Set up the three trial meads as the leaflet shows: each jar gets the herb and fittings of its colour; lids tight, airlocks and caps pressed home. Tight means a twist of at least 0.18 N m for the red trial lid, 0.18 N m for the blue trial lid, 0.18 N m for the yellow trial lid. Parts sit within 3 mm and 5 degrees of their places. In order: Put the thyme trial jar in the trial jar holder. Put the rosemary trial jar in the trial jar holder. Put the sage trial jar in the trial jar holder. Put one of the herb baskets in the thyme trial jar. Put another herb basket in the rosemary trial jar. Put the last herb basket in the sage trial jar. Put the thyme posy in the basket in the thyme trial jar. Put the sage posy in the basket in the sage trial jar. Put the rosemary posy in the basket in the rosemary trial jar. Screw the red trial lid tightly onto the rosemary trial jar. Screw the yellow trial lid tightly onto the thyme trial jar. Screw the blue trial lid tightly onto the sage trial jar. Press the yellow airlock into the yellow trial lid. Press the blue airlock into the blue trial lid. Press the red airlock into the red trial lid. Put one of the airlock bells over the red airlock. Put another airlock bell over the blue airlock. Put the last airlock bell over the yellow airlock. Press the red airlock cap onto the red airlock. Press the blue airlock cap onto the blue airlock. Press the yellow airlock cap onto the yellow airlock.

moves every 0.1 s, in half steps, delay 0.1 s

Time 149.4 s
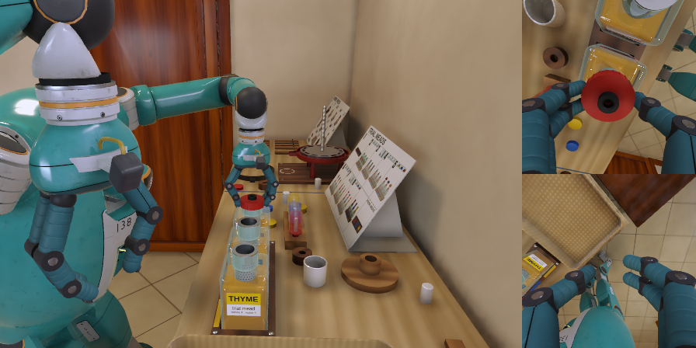C520 R463555326500600500434500424031t500475645i512524646m488524646e394512302 L493593457500600500402500478049t500533645i512467646m488468646e475536529

L504502499500528500500
L503504496500528500500
L503504496500528500500
L502504498498528500500
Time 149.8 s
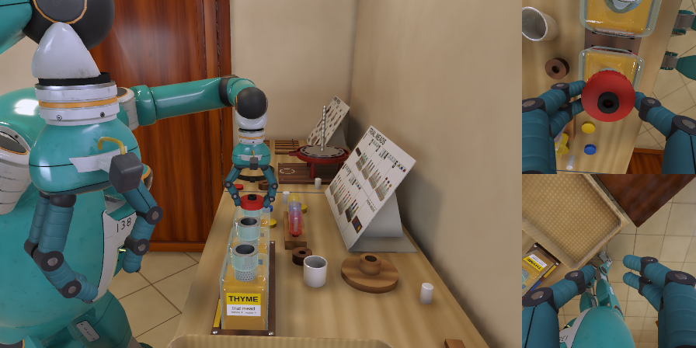C520 R463555326500600500434500424031t500475645i512524646m488524646e394512302 L493593457500600500400500499049t500534645i512467646m488468646e476537529

L505504497498528500500
L505504497500526500500
L505504497500526500500
L503502496500528500500
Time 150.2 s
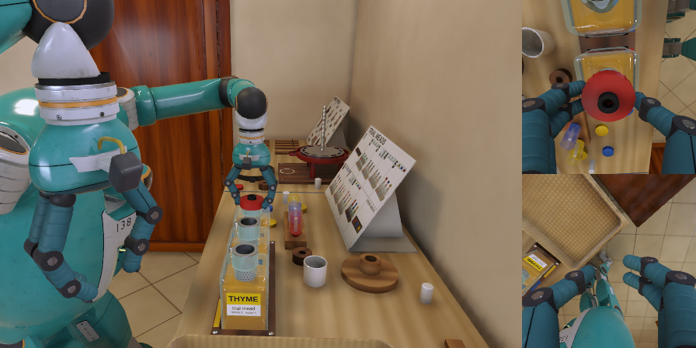C520 R463555326500600500434500424031t500475645i512524646m488524646e394512302 L493593457500600500401500517049t500534645i512467646m488468646e476537529

L502504498500528500500i500524494m500522494
L502504498500528500500
L502504498500528500500
L502504498500528500500
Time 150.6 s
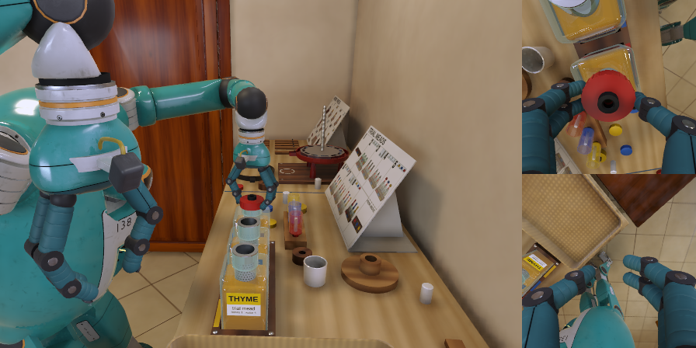C520 R463555326500600500434500424031t500475645i512524646m488524646e394512302 L494593457500600500407500537049t500534645i512467646m488468646e476538529

L502504498500522500500
L500500500500494500500
hold
hold
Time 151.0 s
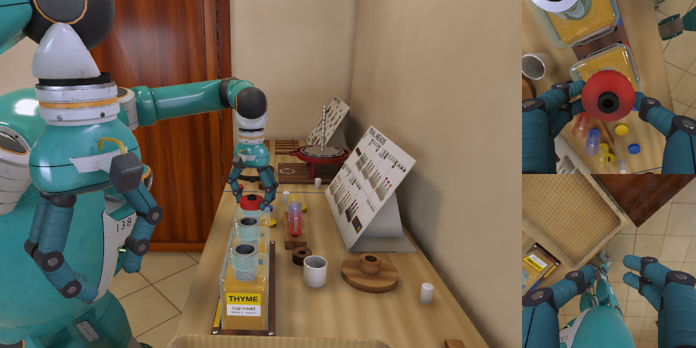C520 R463555326500600500434500424031t500475645i512524646m488524646e394512302 L494593457500600500409500541049t500533645i512467646m488468646e476538529

hold
hold
L502500498500504500500
L502500498500508500500
L500500498500508500500
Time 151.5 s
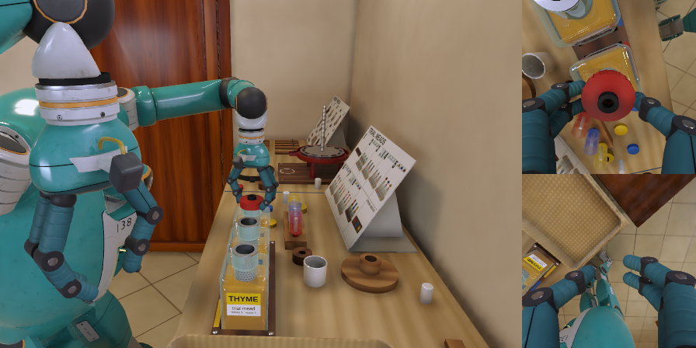C520 R463555326500600500434500424031t500475645i512524646m488524646e394512302 L494593457500600500410500544049t500534645i512467646m488468646e476538529

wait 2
Lt500477494i500519496m500517496
Lt500492499i500506499m500506499
Lt500501500i500499500m500499500
L500502500t500502500i500498500m500498500
Lt500503500i500497500m500497500
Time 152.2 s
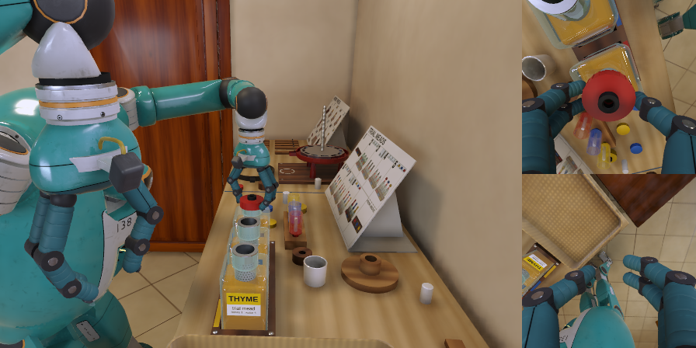C520 R463555326500600500434500424031t500475645i512524646m488524646e394512302 L494593457500600500411500545053t500536645i512466646m488467646e476538529

Lt500503500i500496500m500496500
Lt500510500i500490500m500489500
hold
Lt500507500
